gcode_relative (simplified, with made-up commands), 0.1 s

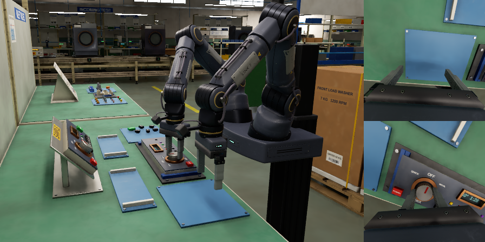R 440 120 878, 0 0 -100, 51 -86 0, 43. L 438 435 920, 0 0 -100, 1 -100 0, 110. Base. Camera 795 1245 1302, -31 -92 -24, -95 32 1

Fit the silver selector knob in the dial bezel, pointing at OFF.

T1 G91 G1 X-0.1 Y-0.1 Z4.3 A0.0 B0.0 C0.0 S31.6
T2 G91 G1 X0.0 Y0.0 Z0.0 A0.0 B0.0 C0.0 S110.0
